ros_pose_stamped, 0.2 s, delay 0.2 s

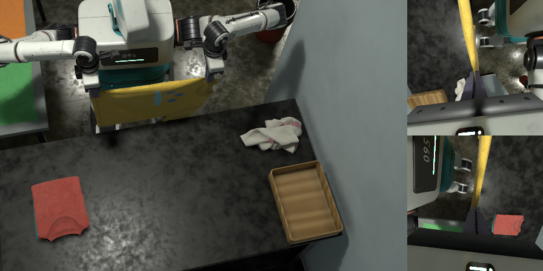R 296 -125 308, 0 0 -100, 100 7 0, 3. L 269 268 308, 0 0 -100, -100 -7 0, 4. Base. Camera 1210 7 1882, -41 12 -90, 13 99 7
right_pose: {position: {x: 0.2960, y: -0.1246, z: 0.3083}, orientation: {x: -0.682, y: -0.732, z: -0.002, w: 0.000}}
right_gripper: {position: 0.0033}
left_pose: {position: {x: 0.2685, y: 0.2682, z: 0.3079}, orientation: {x: 0.730, y: -0.683, z: -0.001, w: 0.002}}
left_gripper: {position: 0.0037}
base: {forward: 0.0000, left: 0.0000, turn_left: 0.000}

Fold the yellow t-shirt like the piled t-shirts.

right_pose: {position: {x: 0.2959, y: -0.1247, z: 0.3084}, orientation: {x: -0.682, y: -0.731, z: -0.002, w: 0.000}}
right_gripper: {position: 0.0000}
left_pose: {position: {x: 0.2684, y: 0.2682, z: 0.3080}, orientation: {x: 0.730, y: -0.684, z: -0.001, w: 0.002}}
left_gripper: {position: 0.0007}
base: {forward: 0.0174, left: 0.0000, turn_left: 0.000}
